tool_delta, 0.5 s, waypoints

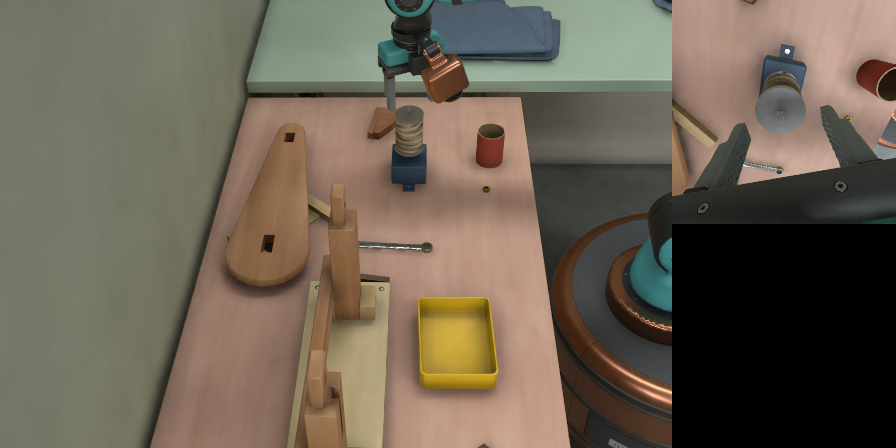R 90 874 1291, 1 100 -1, 94 0 33, 69. Camera 1050, -4 67 74, 100 6 0

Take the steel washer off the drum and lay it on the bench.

R503497525500501501500
